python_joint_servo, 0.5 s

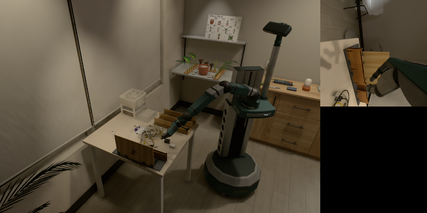R joints 68 61 64 -6 -55, 342 -766 140, -26 -68 -69, 88 -46 11, 3, tips 15 34 125, 16 60 126, 6 44 74. Torso joints 583. Base. Camera 1616 -867 1151, -86 6 -51, 6 100 0
arm.servo_j([1.195, 1.072, 1.114, -0.110, -0.960])
arm.gripper.move(0.003)
arm.move_thumb(0.015, 0.034, 0.125)
arm.move_index(0.016, 0.060, 0.126)
arm.move_middle(0.006, 0.044, 0.074)
torso.move(0.583)
base.move(0.000, 0.000, 0.000)

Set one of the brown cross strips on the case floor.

arm.servo_j([1.196, 1.070, 1.116, -0.112, -0.959])
arm.move_thumb(0.016, 0.033, 0.124)
base.move(0.090, -0.003, -0.059)
